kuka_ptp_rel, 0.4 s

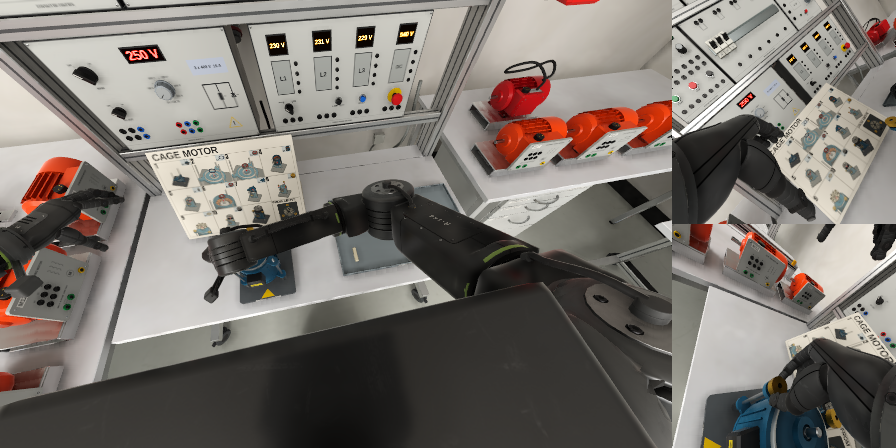R joints 59 -4 -94 95 29 -67 56, 359 216 179, -1 0 -100, 64 76 0, 10, tips 11 24 105, 13 55 105, 6 38 58, -9 34 52, -18 33 47. L joints -27 51 39 123 84 -54 -22, 430 382 337, 38 -18 -91, -82 38 -42, 81, tips 13 10 103, 18 -89 104, 3 -90 105, -11 -90 102, -24 -88 86. Torso joints 797. Base. Camera 118 -11 721, 49 -10 -87, -20 -98 0

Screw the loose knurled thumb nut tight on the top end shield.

R: PTP_REL {A1 -0.06, A2 0.03, A3 -0.05, A4 -0.10, A5 -0.05, A6 0.13, A7 -0.02}
R: GRIP(17.0)
R: SET_thumb({thumb_x -3.3, thumb_y -16.2, thumb_z 3.0})
R: SET_index({index_x -0.3, index_y 15.5, index_z 2.9})
